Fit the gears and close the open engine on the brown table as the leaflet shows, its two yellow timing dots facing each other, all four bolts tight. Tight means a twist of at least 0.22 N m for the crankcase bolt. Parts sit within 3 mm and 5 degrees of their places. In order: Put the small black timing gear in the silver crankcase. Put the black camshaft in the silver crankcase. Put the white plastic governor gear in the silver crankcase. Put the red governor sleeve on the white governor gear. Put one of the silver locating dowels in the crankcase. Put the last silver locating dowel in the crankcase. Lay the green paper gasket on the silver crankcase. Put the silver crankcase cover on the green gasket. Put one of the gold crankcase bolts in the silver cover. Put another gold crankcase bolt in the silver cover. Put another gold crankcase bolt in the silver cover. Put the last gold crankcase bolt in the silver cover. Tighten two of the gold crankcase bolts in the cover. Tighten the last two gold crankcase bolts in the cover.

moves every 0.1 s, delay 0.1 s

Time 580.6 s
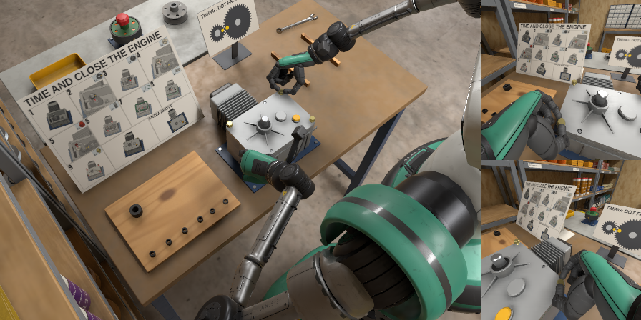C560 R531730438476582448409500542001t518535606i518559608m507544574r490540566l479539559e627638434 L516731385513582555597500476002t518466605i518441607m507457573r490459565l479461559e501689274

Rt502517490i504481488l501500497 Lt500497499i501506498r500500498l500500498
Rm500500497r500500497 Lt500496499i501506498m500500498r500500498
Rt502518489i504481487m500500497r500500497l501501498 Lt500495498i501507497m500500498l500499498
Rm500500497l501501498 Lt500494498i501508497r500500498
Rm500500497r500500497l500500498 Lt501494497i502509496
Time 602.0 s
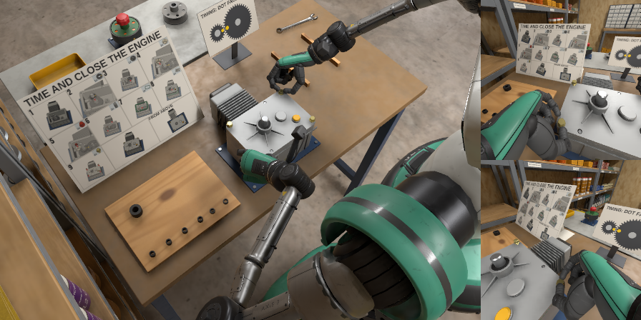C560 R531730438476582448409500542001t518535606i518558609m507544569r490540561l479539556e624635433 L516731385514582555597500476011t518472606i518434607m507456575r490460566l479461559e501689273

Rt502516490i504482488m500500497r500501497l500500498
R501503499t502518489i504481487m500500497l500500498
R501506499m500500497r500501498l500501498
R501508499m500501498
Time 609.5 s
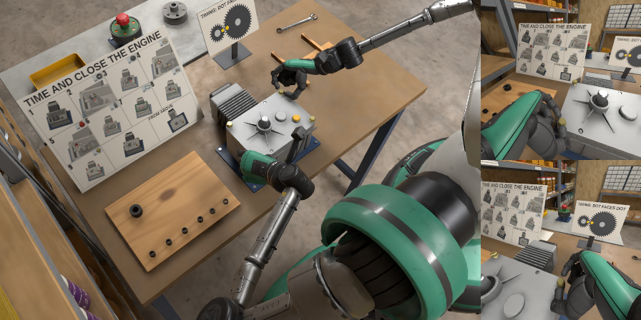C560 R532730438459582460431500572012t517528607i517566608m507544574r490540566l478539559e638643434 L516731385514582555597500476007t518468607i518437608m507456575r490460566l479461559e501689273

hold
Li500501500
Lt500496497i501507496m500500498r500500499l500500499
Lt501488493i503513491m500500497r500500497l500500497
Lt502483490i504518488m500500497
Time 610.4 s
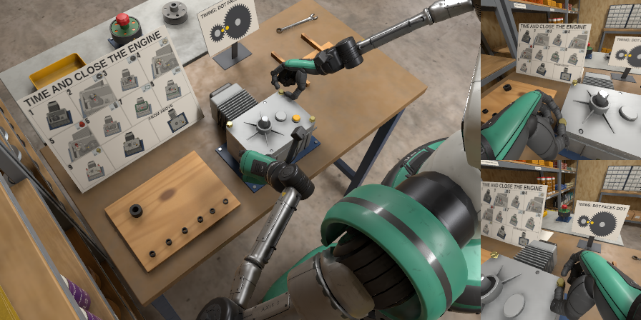C560 R532730437459582460431500572012t517528607i517566608m507544574r490540566l478539559e638643435 L516731385514582555597500476002t517465606i519442608m507456569r490460561l479460555e501689273

L500506500m500500497r500500497l500500498
L500508500
L500509500m500500497r500499498l500499498
L500510500
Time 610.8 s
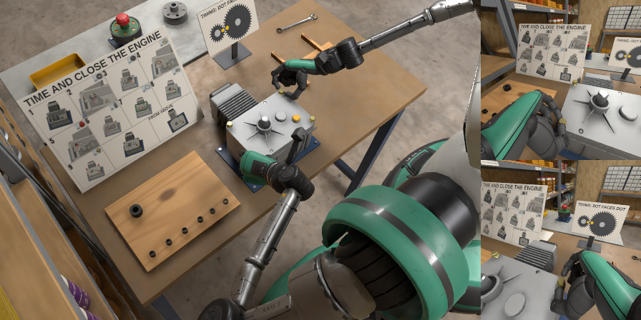C560 R532729437459582460430500572012t517528607i517566608m507544574r490540566l478539559e638643434 L516731385513582556597501476002t518465606i519442608m507456566r491460558l479460553e501689273

hold
L501511500m500499498r499499499l500499499
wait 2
L501511500499501499500r500498499
L501512501499504499500
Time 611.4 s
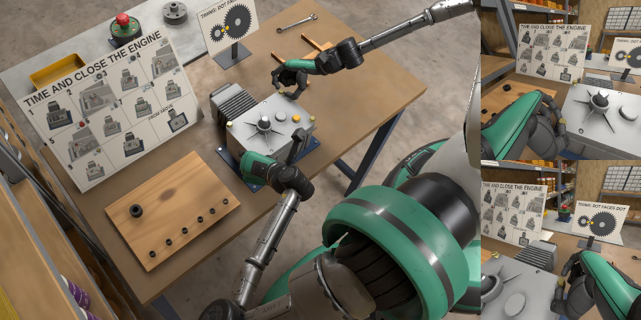C560 R532729437459582460431500572012t517528607i517566608m507544574r490540566l478539559e638643435 L516731385513582556597501476002t518466605i519442607m507455563r490459557l478458551e501689273

L501511502499508499500
L501511502498511499500
L501511503498512500500
L502511504499512500500
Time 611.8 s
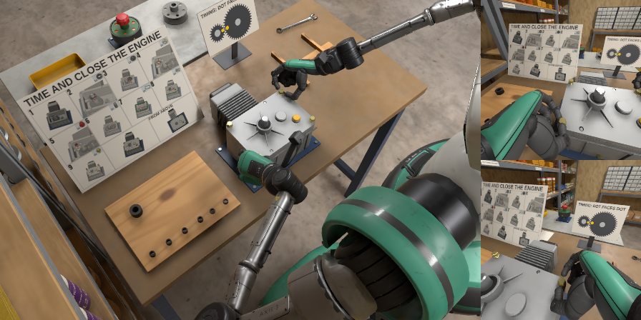C560 R532729437459582460430500572012t517528607i517566608m507544574r490540566l478539559e638643435 L516732385520582554594501465003t519466605i519442607m507455563r490457556l478458551e499686271

L502511505499511499500
L502511505499507499500
hold
hold
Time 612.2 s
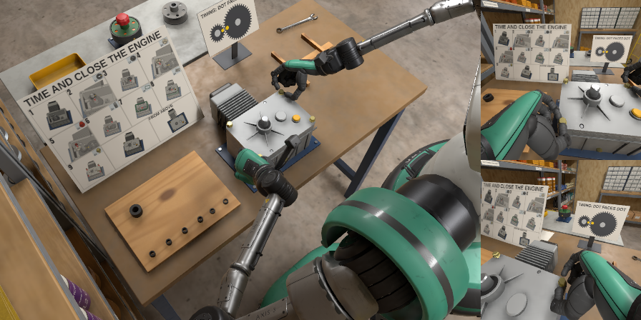C560 R532729437459582461430500572012t517528607i517566608m507544574r490540566l478539559e638643434 L516732385526581552589501454003t520466605i519442606m507455563r490457556l478458551e497682269

hold
L503510505499503500500
L504510506499505500500
L504510506499506500500
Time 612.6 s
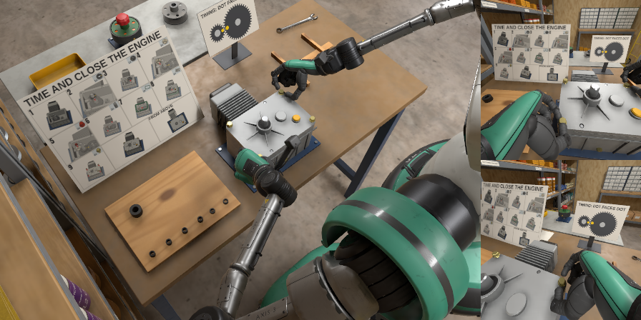C560 R532729437459582461430500572012t517528607i517566608m507544574r490540566l478539559e638643434 L516732385527581552588501453003t520466605i519442606m507455563r490457556l478458551e497682269

L504511507499506500500
hold
L505510507
hold
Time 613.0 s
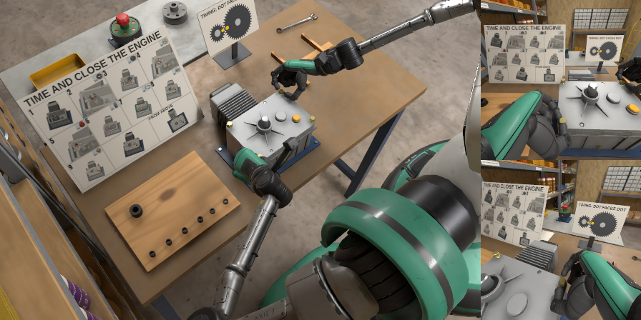C560 R532729437459582461430500572012t517528607i517566608m507544574r490540566l478539559e638643434 L516732385529581550586501448003t521467605i519442606m507455563r490457556l478458551e496681268

hold
L505510507498502499500
L505510507498503499500
L506510508499505500500
L506510508499506500500
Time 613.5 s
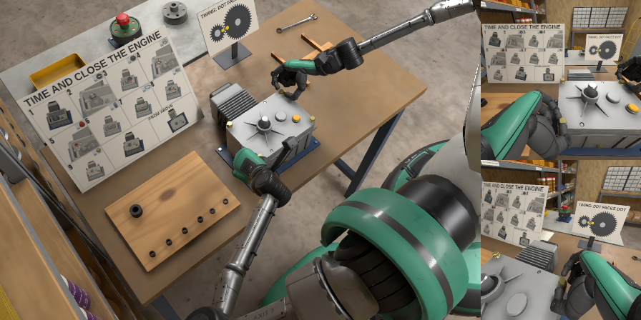C560 R532729437459582461430500572012t517528607i517566608m507544574r490540566l478539559e638643435 L516732385531582549585500447003t521467605i519442606m507455563r490457556l478458551e495680269

L507510509499506500500i504518491
hold
hold
hold
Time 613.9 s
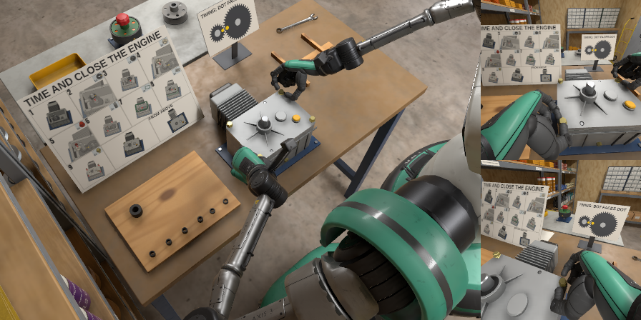C560 R531729436459582461430500572012t517528607i517566608m507544574r490540566l478539559e638643434 L516732385532582548582501443003t522467605i519442606m507455563r490457556l478458551e495679268

L507510509499503500500
L508510509499505500500
L508510510499506499500
L509510510499506499500
L509510511499506500500
